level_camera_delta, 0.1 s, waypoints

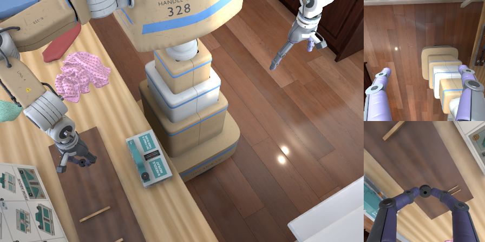R -323 960 411, 0 100 0, -98 0 20, 19, tips 0 -16 146, 0 19 146. L 341 807 704, 0 100 0, -87 0 -50, 126, tips 0 75 146, 0 -74 147. Base. Camera 1778, -1 86 50, 100 1 0

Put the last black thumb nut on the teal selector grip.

R517500514500480500486t500509496i500484494 L500500500500500500500 B500500500
